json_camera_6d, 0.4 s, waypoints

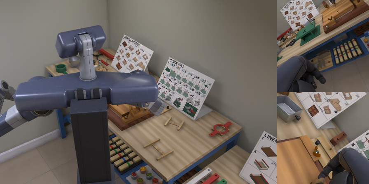R -61 24 1923, 1 81 58, 38 -54 75, 0, tips 15 36 124, 16 57 125, 7 45 63, -10 42 56, -22 42 51. L -620 109 1589, -1 84 55, -60 43 -67, 16, tips 15 -25 124, 15 -69 125, 6 -43 74, -10 -41 66, -22 -39 59. Base. Camera 1172, 1 -84 -54
{"right": {"position": [-0.061, 0.024, 1.923], "rotation": [-0.923, -0.218, 0.316, 0.384, -0.538, 0.750], "gripper": 0.000, "thumb": [0.015, 0.036, 0.124], "index": [0.016, 0.057, 0.125], "middle": [0.007, 0.045, 0.063], "ring": [-0.010, 0.042, 0.056], "little": [-0.022, 0.042, 0.051]}, "left": {"position": [-0.620, 0.109, 1.589], "rotation": [0.800, 0.334, -0.498, -0.599, 0.434, -0.673], "gripper": 0.016, "thumb": [0.015, -0.025, 0.124], "index": [0.015, -0.069, 0.125], "middle": [0.006, -0.043, 0.074], "ring": [-0.010, -0.041, 0.066], "little": [-0.022, -0.039, 0.059]}, "base": [0.000, 0.000, 0.000]}

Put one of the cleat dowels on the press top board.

{"right": {"position": [-0.061, 0.029, 1.927], "rotation": [-0.923, -0.218, 0.316, 0.384, -0.538, 0.750], "gripper": 0.000, "thumb": [0.017, 0.051, 0.118], "index": [0.019, 0.041, 0.118], "middle": [0.007, 0.045, 0.063], "ring": [-0.010, 0.041, 0.057], "little": [-0.021, 0.042, 0.051]}, "left": {"position": [-0.620, 0.110, 1.589], "rotation": [0.800, 0.334, -0.498, -0.599, 0.434, -0.673], "gripper": 0.016, "thumb": [0.015, -0.026, 0.124], "index": [0.014, -0.069, 0.125], "middle": [0.006, -0.043, 0.075], "ring": [-0.010, -0.041, 0.066], "little": [-0.021, -0.039, 0.059]}, "base": [0.000, 0.000, 0.000]}
